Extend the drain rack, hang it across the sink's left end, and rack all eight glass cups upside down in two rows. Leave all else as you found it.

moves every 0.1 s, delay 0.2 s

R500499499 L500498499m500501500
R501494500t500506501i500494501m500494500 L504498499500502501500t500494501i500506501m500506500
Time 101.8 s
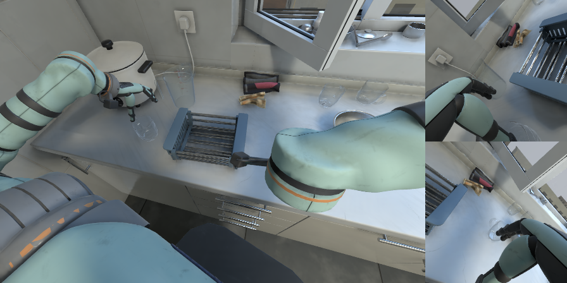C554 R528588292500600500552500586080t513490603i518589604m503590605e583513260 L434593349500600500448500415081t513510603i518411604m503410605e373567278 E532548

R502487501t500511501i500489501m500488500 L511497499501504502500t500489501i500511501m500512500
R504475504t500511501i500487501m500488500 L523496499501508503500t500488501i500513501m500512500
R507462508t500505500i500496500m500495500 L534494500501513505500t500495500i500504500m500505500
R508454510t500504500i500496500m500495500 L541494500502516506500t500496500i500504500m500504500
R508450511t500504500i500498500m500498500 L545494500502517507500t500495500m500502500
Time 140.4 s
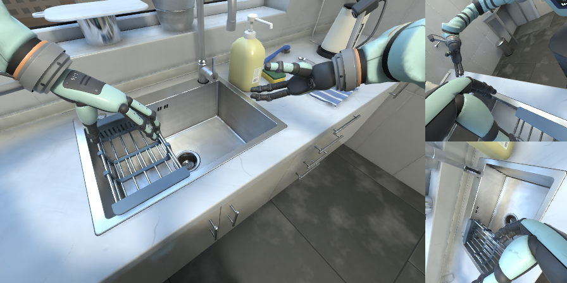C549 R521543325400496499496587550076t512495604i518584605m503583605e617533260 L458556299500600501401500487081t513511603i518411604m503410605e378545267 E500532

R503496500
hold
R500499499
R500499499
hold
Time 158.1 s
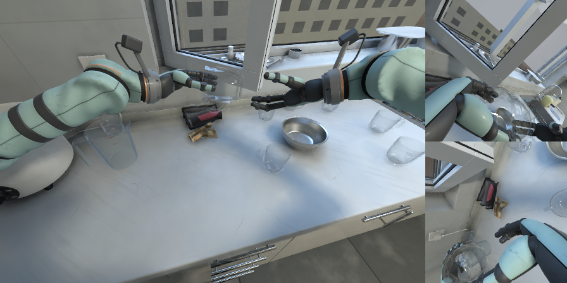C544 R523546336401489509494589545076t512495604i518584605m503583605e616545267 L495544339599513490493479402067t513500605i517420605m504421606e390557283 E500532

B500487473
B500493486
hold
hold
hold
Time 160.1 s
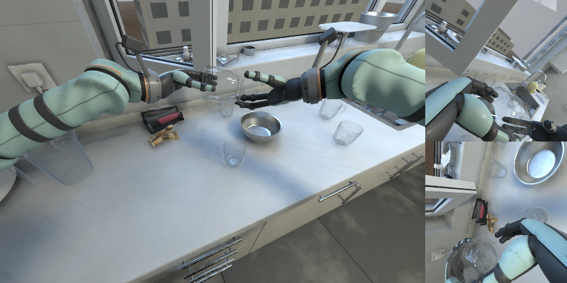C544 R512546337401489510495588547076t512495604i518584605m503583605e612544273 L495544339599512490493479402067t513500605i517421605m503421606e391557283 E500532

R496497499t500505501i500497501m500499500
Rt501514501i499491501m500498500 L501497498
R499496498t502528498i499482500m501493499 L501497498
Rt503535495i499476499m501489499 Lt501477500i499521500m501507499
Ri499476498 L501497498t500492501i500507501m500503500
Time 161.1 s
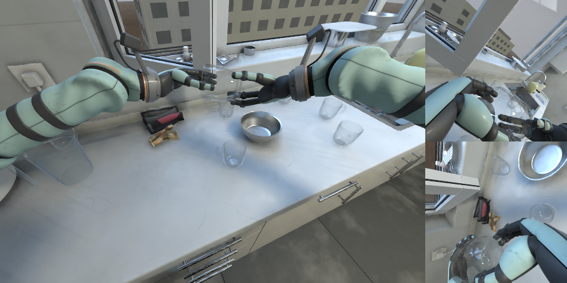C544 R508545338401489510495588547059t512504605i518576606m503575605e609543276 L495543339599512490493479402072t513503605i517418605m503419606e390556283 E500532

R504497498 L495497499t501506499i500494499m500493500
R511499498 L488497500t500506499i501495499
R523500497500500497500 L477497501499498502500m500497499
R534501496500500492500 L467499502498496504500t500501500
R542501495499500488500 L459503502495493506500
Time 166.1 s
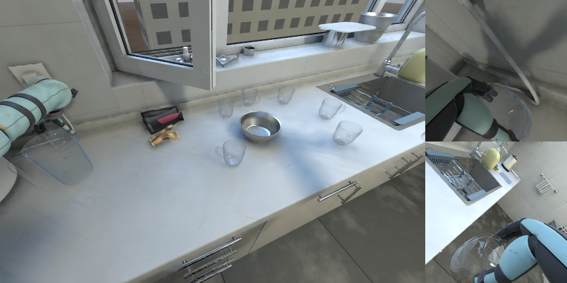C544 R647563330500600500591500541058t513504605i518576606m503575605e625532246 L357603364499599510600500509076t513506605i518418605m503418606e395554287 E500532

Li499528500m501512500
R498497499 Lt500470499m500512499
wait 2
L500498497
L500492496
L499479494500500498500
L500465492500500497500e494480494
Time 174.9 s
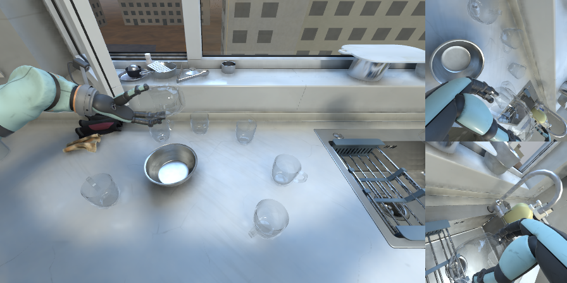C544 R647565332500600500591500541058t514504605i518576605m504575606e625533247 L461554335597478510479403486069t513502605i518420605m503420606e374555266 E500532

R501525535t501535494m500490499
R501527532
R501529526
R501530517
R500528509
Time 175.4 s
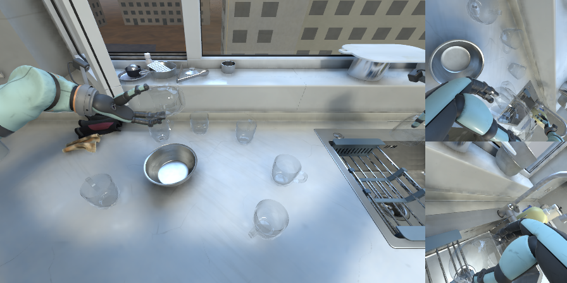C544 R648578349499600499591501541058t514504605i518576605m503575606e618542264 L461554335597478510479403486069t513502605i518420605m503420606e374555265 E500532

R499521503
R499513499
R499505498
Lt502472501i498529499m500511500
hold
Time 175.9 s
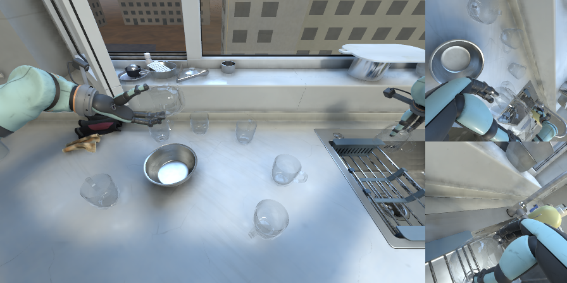C544 R649592355500600500591500541058t514504605i518576605m503575606e614549270 L461554335597478510479403486069t513502605i518420605m503420606e374555265 E500532

Rt500534494m501490499
hold
hold
hold
hold
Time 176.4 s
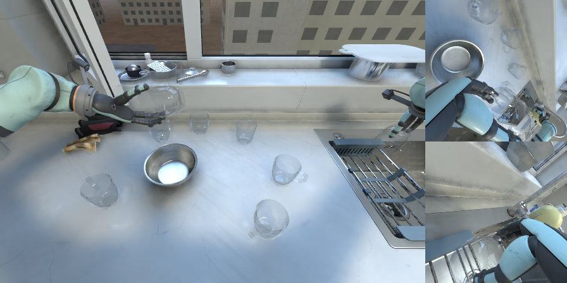C544 R649593355500600500591500541058t513504605i518576605m503575606e615549270 L461554335597478510479403486069t513502605i518420605m503420606e374555265 E500532

R499497498
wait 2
R499501498
R499507498t503534494
R499515498
R500520498
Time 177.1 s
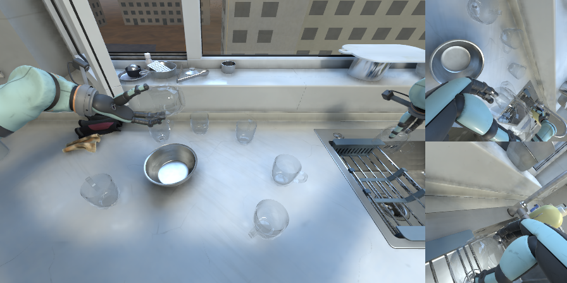C544 R649594355500600500591500541058t512504605i518576605m504575606e615549270 L461554335597478510479403486069t513502605i518420605m503420606e374555265 E500532

R500524498
R500526498
R499526499
R499523500
R499518502 Lt500472501
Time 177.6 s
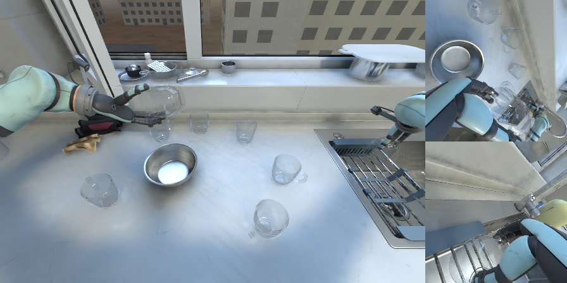C544 R649607354500600500591500541058t512504605i518576605m504575606e614555270 L461554335597478510479403486069t513502605i518420605m503420606e374555265 E500532

R499513503
R499509502
R499507502
R498504500
R499501499
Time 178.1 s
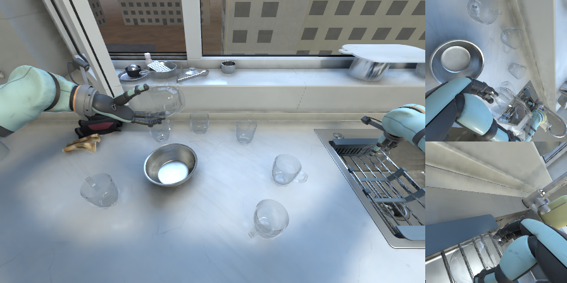C544 R649617356500600500591500541058t512504605i518576605m504575606e611561273 L461554335597478510479403486069t512502605i518420605m503420607e374555265 E500532

hold
R499498498
hold
Rt504534494
Rt503526497i498482499m500492499
Rt500509500i499494500m500497500
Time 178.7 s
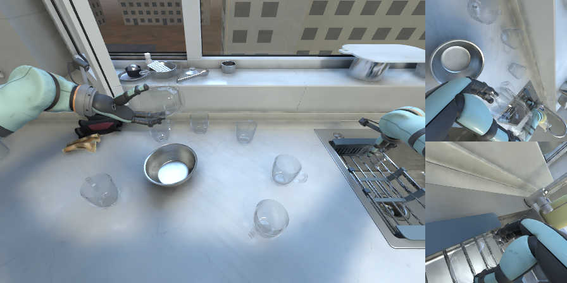C544 R649619357500600500591500541058t512504605i518576605m504575606e610562274 L461554335597478510479403486069t512502605i518420605m503420607e374555265 E500532

Rt499500500i500501500m500501500
Rt499499500i501501500m500502500
Rt499499500i501502500m500502500
Rt499498500i500502500m500503500
Rt500497500i500503500
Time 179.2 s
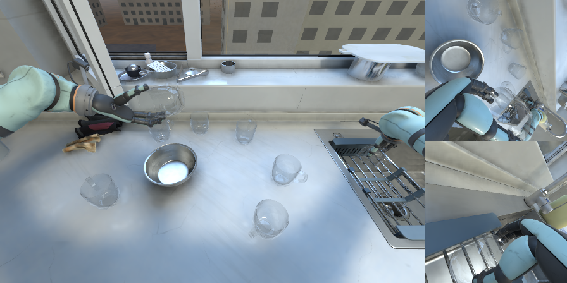C544 R649619357500600500591500541062t513502605i518578605m503577606e610562274 L461554335597478510479403486069t512502605i518420605m503420607e374555265 E500532

Rt500497500i500502500
Ri500499500
R499496498i499499500
R499492498
R499484498e500491501
R499475498501499501500t500501500
R497465498503497504500
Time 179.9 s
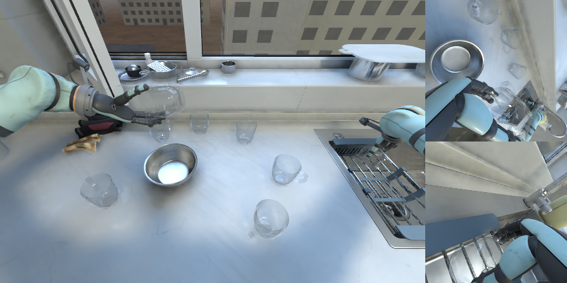C544 R649618357500600500591500541068t513498605i518580605m503579606e611561274 L461554335597478510479403486069t512502605i518420605m503420607e374555265 E500532

R492460496504495506500t500497500i500504500m500504500
R480462494506492508500t500496500
R468469493507491510500
R458475492507491511500
R451480492507491512500
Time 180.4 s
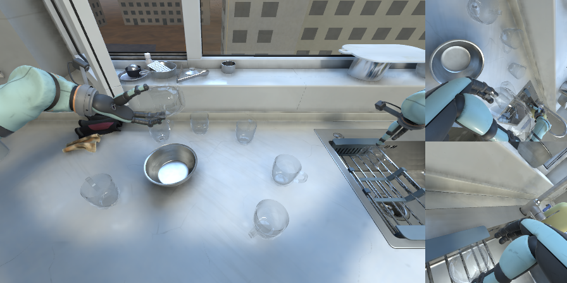C544 R644601356492600506588504548074t512496605i518583605m503582606e617552267 L461554335597478509479403486069t512502605i518420605m503420607e374555265 E500532

R448482492507491512500
R449482491507491511500
R449482491507491511500
R448483491507491512500e503492492
R448483492507491512500e502491493
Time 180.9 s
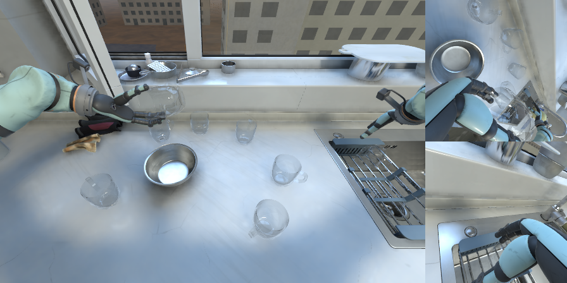C544 R619590353471594516577513563076t513495605i518584605m503583606e623546255 L461554335597478509479403486069t512502605i518420605m503420607e374555265 E500532

R448482492507490511500e501495496
R449482492507490511500
R449483492507491512500
R449483492507491512500
R448483492507491511500
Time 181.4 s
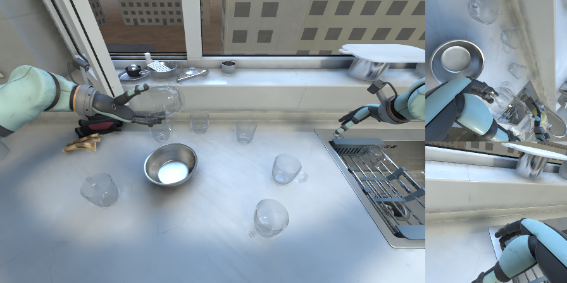C544 R590581349450584521561517577076t513495605i518584605m503583606e625541251 L461554335597478509479403486069t512502605i518420605m503420607e374555266 E500532

R448483492507491511500
R448483492507490511500
R448483493508490511500
R449483493507491512500
R449483492507491512500
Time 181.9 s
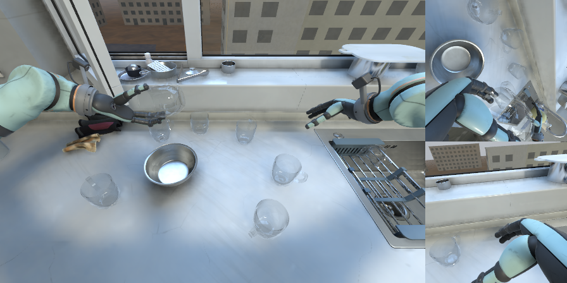C544 R561572345431569521544517588076t513495605i518584605m503583606e624543253 L461554335597478509479403486069t512502605i518420605m503420607e374555266 E500532

R449483492507491511500
R449483492508491510500
R449483492508491511500
R449483492507491511500
R449483493507491511500
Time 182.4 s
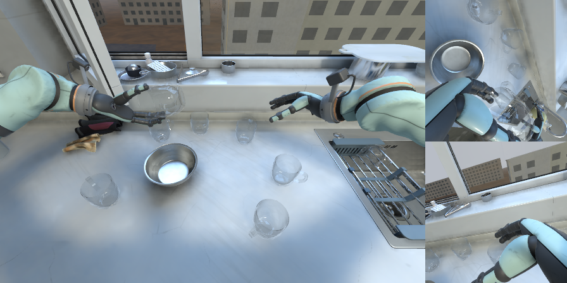C544 R533563341416551516526511596076t513495605i518584605m503583606e620550263 L461554335597478510479403486069t512502605i518420605m503420607e374555266 E500532

R449483493507491511500
R450484493507491511500
R452484493507492510500e469521525
R455485493507492509500e468519522
R466488494505494507500e474515516
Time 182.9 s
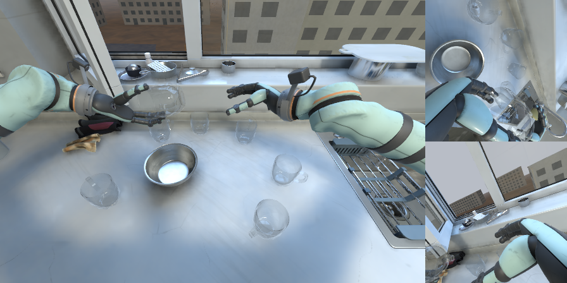C544 R504554338405532506507502600076t513495605i518584605m503583606e607562278 L461554335597478510479403486069t512502605i518420605m503420607e374555265 E500532

R479492496503496505500e482511510
R491496497502498503500e491506505
R499498498
hold
hold
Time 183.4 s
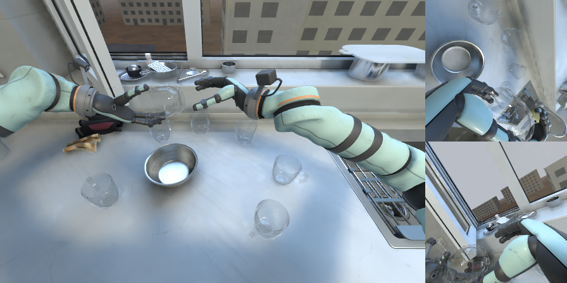C544 R488549335402521499498494600076t513495605i518584605m503583606e595568286 L461554335597477510479403486069t512502605i518420605m503420607e375555265 E500532

hold
hold
R501499499
R502499499
hold
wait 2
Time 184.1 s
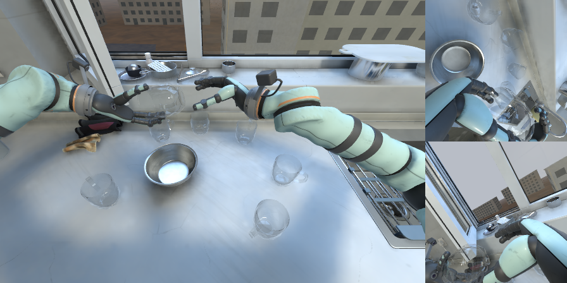C544 R489549335402521499498494600076t513495605i518584605m503583606e596568286 L461554335597477510479403486069t512502605i518420605m503420607e374555265 E500532

R495500499
R489501499
R482502500501499500500
R478503500
R478503499500499500500
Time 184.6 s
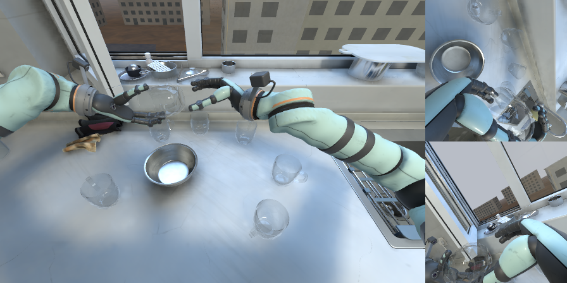C544 R485549336402521499497493600076t513495605i518584605m503583606e593569287 L461554335597478510479403486069t512502605i518420605m503420607e374555265 E500532

R481502499t500502500i500497500m500498500
R487501498t500507500i500491500m500493500
R493500498t500511500i500488500m500489500
R497499499t500510500i500495500m500490500
R500498499t500497499i500501500m500496499 L502497499
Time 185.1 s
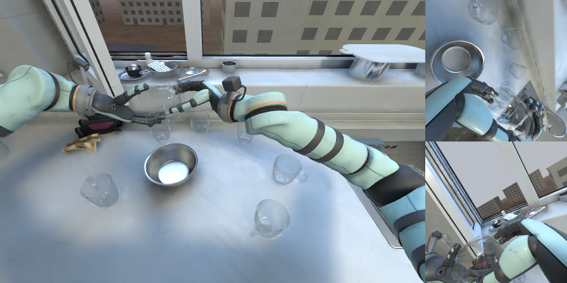C544 R475551336402521497496493600066t513500605i518578605m503579606e584573291 L461554335597477510479403486069t512502605i518420605m503420607e375555265 E500532

R501497498t500506500i500495500m500499499 L502496499
R500497498t501521500i500485500m500495499 Lt501479501i499522500m501508500
R500497498t502536496i499477498m501491499 L501496498t500493501i500507501m501503500
R501497499t502537495i499476498m501489499 Lt500501500i500499500m500499500
R501497499t502538493i499474496m501487498 Lt500501500i500499500m500499500
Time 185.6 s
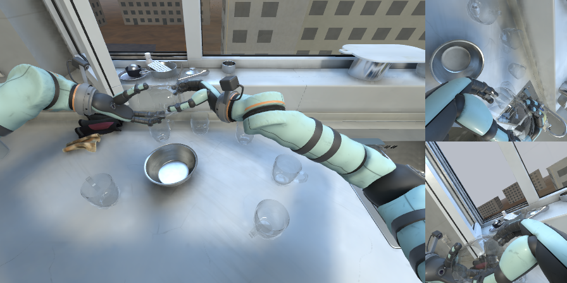C544 R475551336402521498496493600061t513501605i518575605m503574605e583573291 L461554335597478510479403486069t512502605i518420605m503420607e375554265 E500532

Rm500487498 L502497499t500501500i499499500m500498500
R500497499 L501496499t500501500i499499501m500498500
R501496499 Lt500503499i499496500m500494500
R505496498 L496498498t501504499i500496499m500494499
R511496498 L491500497t501504499i500498499
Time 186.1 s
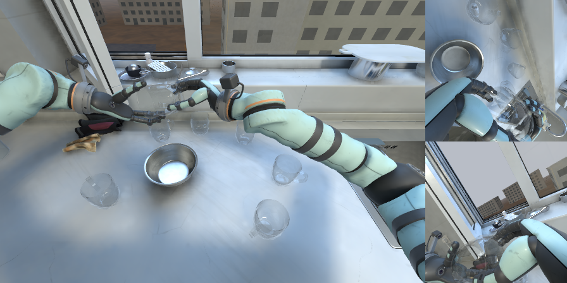C544 R475550336402521497496493600059t513502605i518574605m503574605e583572291 L461553335597477510479403486079t512506604i518413605m503417606e375554265 E500532

R522497500499502499500 L484502495501501502500i500498499e497504495
R532498501497505497500 L479503494502503505500i500499500m501499500e496506493
R542501501494508494500e533481487 L481505494504505509500m501499500
R547505502492510492500e535477483 L485505493505507512500
R550507504491511491500 L489503492506508514500
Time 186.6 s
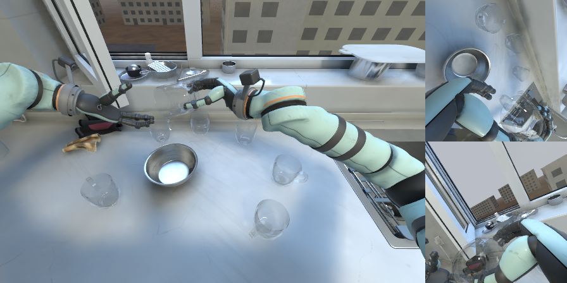C544 R486550337403524502501497600059t512502605i518574605m503574605e590570288 L453555334598482506483403485081t513510603i518410604m503411606e373555262 E500532

R551507504491512491500 L490503492507508515500i500501500
R551509504490512490500 L491504492507509515500
R550508504490512490500 L491504491507509515500
R550508504490512490500 L490504491507509515500
R550508504490512490500 L491503491507509515500
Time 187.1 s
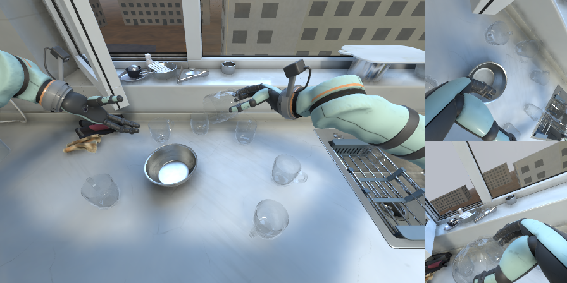C544 R513556340411542516523512596059t512502605i518574605m503574605e608558278 L447559330599509490506404473081t513511603i518411604m504411606e372551262 E500532

R551508505490513490500 L491504491507509516500
R551508505490513490500t504537493 L491504492507509516500
R550508505490512490500 L491504492507509515500
R549508505490512490500 L491504491507508515500
R550508505490513490500 L491504491507508515500
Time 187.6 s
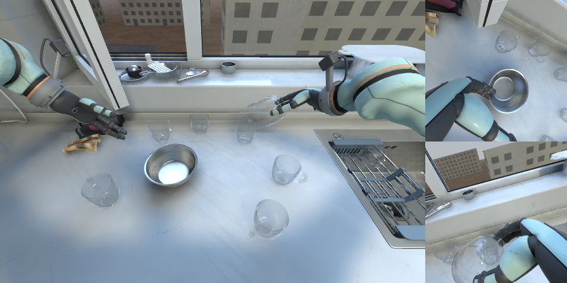C544 R541562343425561526548523585059t512502605i518574605m503574605e618547266 L441563325589539477527413458081t513511603i518411604m504411606e372546262 E500532

R550508505491513490500 L491504491507509515500
R549508505491512490500 L492503491507509515500
R549509505490512490500 L492504490507509515500
R549508506490513490500 L491505490507509515500
R549509506490513490500 L491505491507509516500
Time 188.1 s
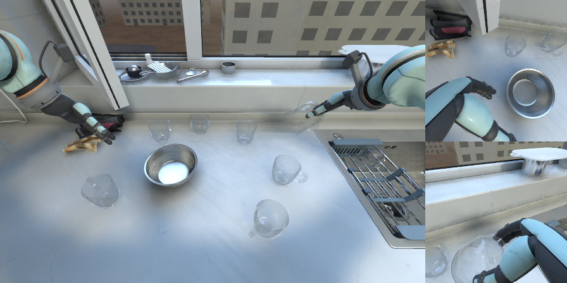C544 R568568347444578528570526567059t513502605i518574605m503574605e621541259 L435567321570565471542430442081t513511603i518411604m504411606e372542261 E500532

R549509506491512490500 L492504491507508515500
R549509506491512489500 L492504490507508515500
R549509506490513489500 L492505490506509515500
R548508506490513490500 L492505490506509515500
R548509506491512490500 L491505490507509515500
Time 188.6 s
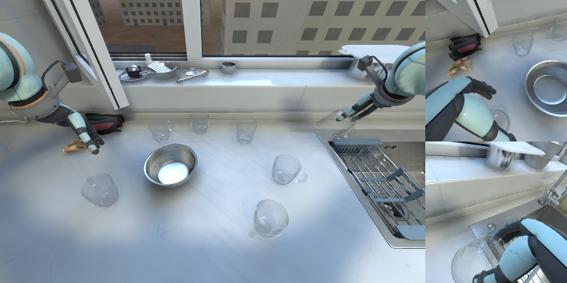C544 R596575350466591523587522544059t513502605i518574605m503574605e620540260 L430571316543586472548452427081t513511603i518411604m504411606e371540258 E500532

R548510506491512489500 L491505490507509515500
R545511506490513489500 L492505489507508515500e499503500
R540514506490513490500 L492507490507508515500
R529521505492511490500 L492510491506509515500
R517526503493510491500 L493515492506509515500
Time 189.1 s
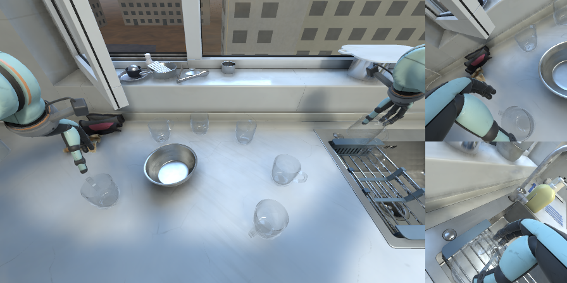C544 R622581353487599510598511518059t513502605i518574605m503574605e615543268 L424575311512597480545477414081t513511603i518411604m504411606e370539256 E500532

R507523500494508493500 L496523493506508514500
R501516499496505495500 L498530495506507512500
R499507499 L500526497504505509500
L500518498502503506500
R499498499 L500508498
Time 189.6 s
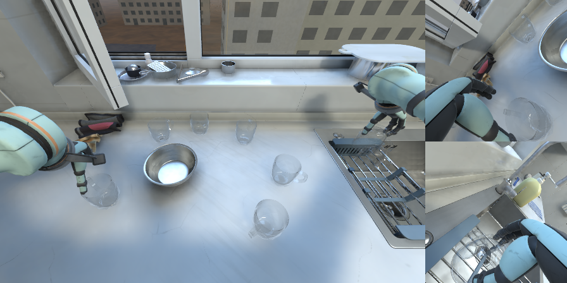C544 R630593354499600500600501504059t513502605i518574605m503574605e609549277 L421587309485598491535497406081t513511603i518411604m504411606e369543255 E500532

L500502498501501500500
L500499499
L500498499500500500500
hold
hold
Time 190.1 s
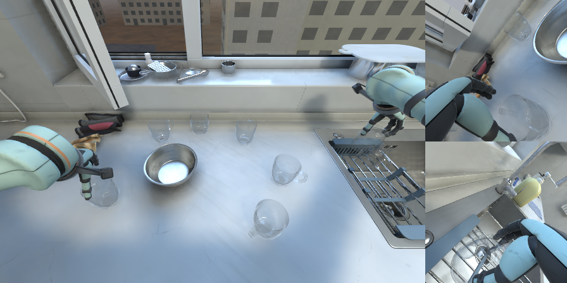C544 R630593354500600500600500504059t513502605i518574605m503574605e608549277 L421591309481598493533500406081t513511603i518411604m504411606e369546256 E500532

hold
hold
R499497498
R498496498
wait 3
R500502498 L499503499
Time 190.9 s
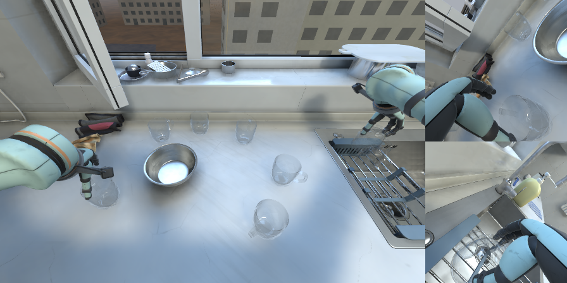C544 R629593354500600500600500504059t513502605i518574605m503574605e608549277 L421590309481598493533500406081t513511603i518411604m504411606e369546257 E500532

R500507499501499500500 L499509499
R500515499 L499515499
R501521499501499500500 L498518499
R500525499t502537494m502488499 L498518499
R499526499 L500516499t500497501i500507502m500503500
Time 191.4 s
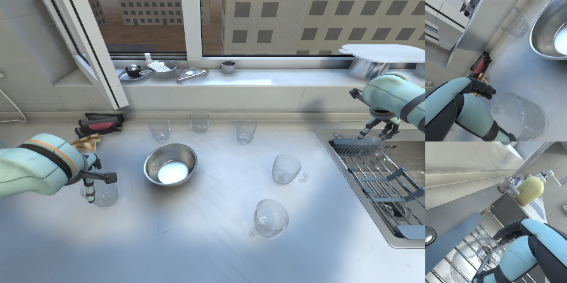C544 R630599355500600501600500505059t513502605i518574605m503574605e609551277 L421596309481598493533500406081t513511603i518411604m504411606e369548257 E500532

R499525499 L500512499t500492501i500513501m500508499
R500523500e494510505 L499508499t500489501i500514501m500511500
R499518502e491508508 Lt500501500i500501500m500512500
R499512503 Lt500493502i500503501m500500501
R499509503 Lt501477502i500513501m500501500
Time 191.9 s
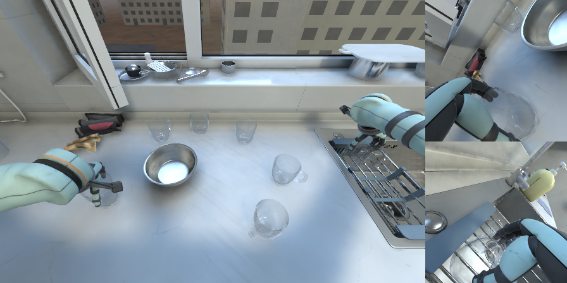C544 R630613355500600501600500505059t513502605i519574605m504574606e608557278 L421603309481598493533500406072t512505604i518421605m504420605e369553257 E500532

R499508502 Lt502459500i499522500m500506500
R499505501 Lt503458499i499525500m500510500
R499502499 Lt502466498i499527499m500512499
Lt502469498i499528499
hold
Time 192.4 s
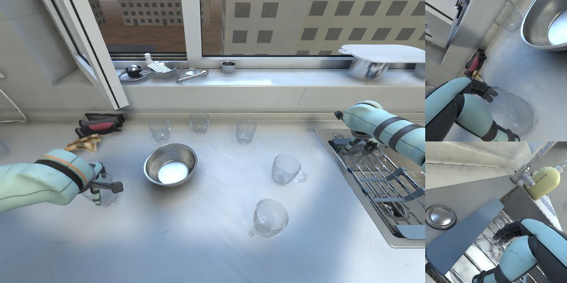C544 R630619357500600501600500505059t513502605i519574605m504573606e604561281 L421603309481598493533500406067t512498605i518419605m503419606e369553257 E500532

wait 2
Rt501520499i499487499m500494499 L500496499
Rt500499500i500499500m500499500 L499489499
R499497499i500501500m500501500 L499476500499499497500
Rt500499500i500502500m500502500 L500465499498497494500
R500495498t500499500i500502500m500503500 L502458500496496491500
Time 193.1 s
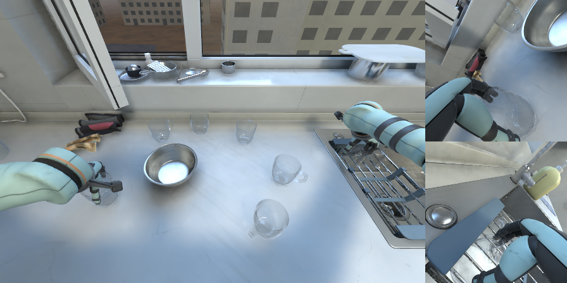C544 R630619357500600501600500505061t513501605i519575605m504574606e605561280 L421601309481598493533500406066t512499605i518420605m503420605e369552257 E500532

R500493498t500498500i500503500m500503500 L505457503494495488500
R500485498500500501500t500497500i500503500m500504500 L512464507493493485500
R499477499501499502500t500499500i500503500 L519474511493493485500
R497467499502497504500t500501500i499502500 L523480514493493485500
R495460497504495507500t500499500i499504500m500504500 L525484514493493484500
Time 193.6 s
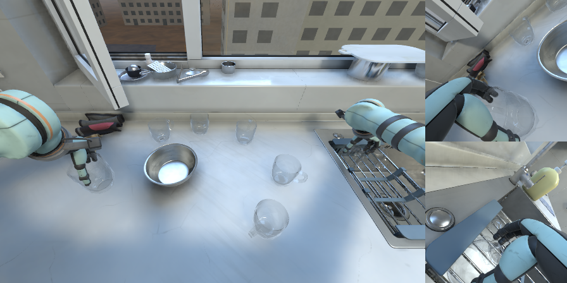C544 R630616357499600501600501505068t513497604i519578605m504578606e605559280 L424582310501599483540484410066t512498605i518420605m503420605e369541256 E500532

R486459496506493510500t500498500i499504500m500505500 L526486513493493484500e513507523
R475463495507491513500 L526486513494493484500
R466469495507490514500 L526486514494493484500
R461472495507490515500 L526486514493493484500
R459474495507490515500 L526486514493493484500
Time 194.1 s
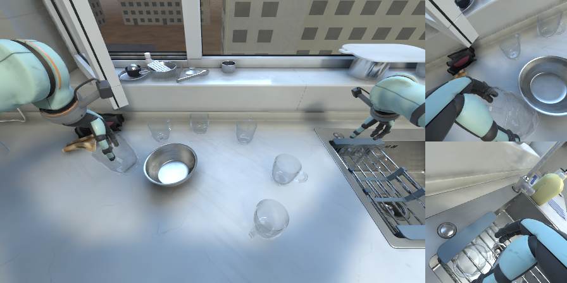C544 R623597356484598509598514516075t513495604i518584605m504583606e613550272 L439573318532590472543460419066t512498605i518420605m503419605e376542267 E500532

R458475495508490515500 L527486514493493484500
R458475495508489515500 L527487513494493484500
R458475495507489515500e503493494 L526487513494493484500
R458475495507490515500 L526486513493493484500e516511516
R458475496508490515500 L526487513493493484500e516512515
